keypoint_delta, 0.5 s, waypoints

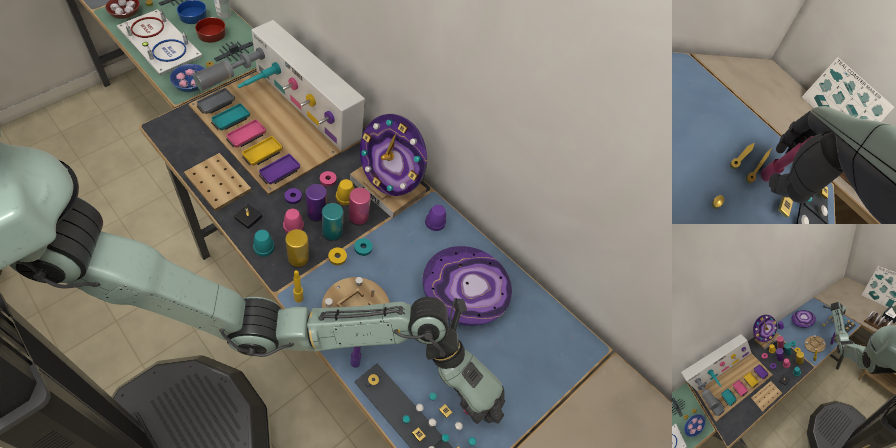R 309 1149 338, 8 99 -8, 73 -11 -68, 34, tips 20 29 148, 31 83 150, 8 83 150, -13 49 79. Base. Camera 1210, 1 82 57, 100 -1 0

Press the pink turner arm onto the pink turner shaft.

R500499500507500493492502507t500504500i500493500m500493500r500500500 B500500500
